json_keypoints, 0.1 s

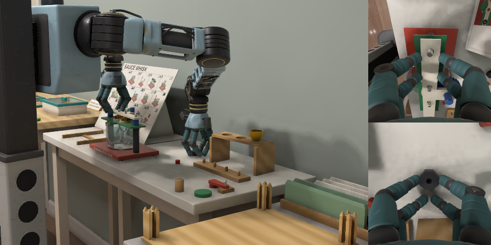R 492 -136 15, 1 0 -100, 99 -11 1, 24, tips 19 -21 131, 19 20 131, -19 9 128, -19 -10 128. L 369 152 139, -2 0 -100, 98 -20 -2, 22, tips 18 20 130, 19 -18 130, -19 -19 130, -19 20 130. Base. Camera -755 -1329 430, 69 70 -18, 71 -70 0
{"right": {"points": [491.8, -135.6, 134.8, 470.4, -133.4, 14.7, 514.4, -138.1, 14.9], "thumb": [18.6, -20.8, 130.7], "index": [18.6, 19.6, 130.6], "middle": [-18.6, 9.1, 127.9], "ring": [-18.6, -10.2, 127.9]}, "left": {"points": [371.3, 152.5, 258.6, 389.3, 148.0, 138.2, 348.1, 156.4, 139.1], "thumb": [18.3, 20.0, 130.2], "index": [18.6, -18.3, 129.9], "middle": [-18.6, -18.6, 130.0], "ring": [-18.6, 19.6, 130.4]}, "base": [0.0, 0.0, 0.000]}

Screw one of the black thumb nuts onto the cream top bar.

{"right": {"points": [491.4, -135.4, 141.2, 477.8, -134.0, 21.1, 506.3, -137.1, 21.3], "thumb": [18.6, -4.7, 125.0], "index": [18.6, -4.3, 120.4], "middle": [-18.6, -5.0, 120.1], "ring": [-18.6, 3.7, 120.8]}, "left": {"points": [372.4, 152.7, 261.1, 383.8, 149.6, 140.8, 355.7, 155.3, 141.4], "thumb": [18.3, 19.1, 129.7], "index": [18.6, -15.8, 128.9], "middle": [-18.6, -16.1, 129.0], "ring": [-18.6, 17.1, 129.4]}, "base": [0.1, -0.1, 0.000]}
